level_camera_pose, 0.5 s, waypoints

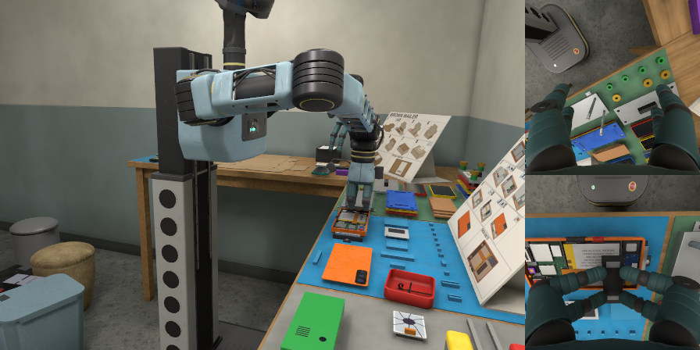R 259 289 901, 0 100 -1, 34 1 94, 13, tips 19 -14 109, 19 16 110, -19 15 110, -19 -15 109. L 306 167 1278, 0 100 0, 76 0 65, 112, tips 19 66 131, 19 -66 131, -19 -66 131, -19 66 131. Base. Camera 321, 0 21 98, 100 -1 0
R565572475500600499534501594013t500500500i500500500m500500500r500500500 L577542570500600500576500565112t500500500i500500500m500500500r500500500 B500500500

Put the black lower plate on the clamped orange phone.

R564574482500600500534500594000t500504497i500494497m500495496r500505497 L577542569500600500576500565112
